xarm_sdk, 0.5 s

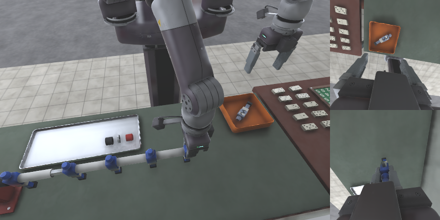R 533 -27 940, 1 0 -100, 100 0 1, 24. L 339 262 1053, 0 0 -100, 0 -100 0, 94. Base. Camera 733 -126 1390, -62 9 -78, 16 99 -2
right.set_servo_cartesian([533.1, -27.1, 939.7, 179.6, 0.1, 90.2])
right.set_gripper_position(217)
left.set_servo_cartesian([339.0, 262.4, 1053.2, 180.0, -0.2, 0.0])
left.set_gripper_position(849)
base.move(0.0, 0.0, 0.0)

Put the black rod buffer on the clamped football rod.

right.set_servo_cartesian([533.8, -27.4, 941.6, 179.5, 0.1, 90.2])
right.set_gripper_position(352)
left.set_servo_cartesian([339.3, 262.5, 1053.2, 180.0, -0.2, 0.0])
base.move(0.0, 0.2, 0.0)
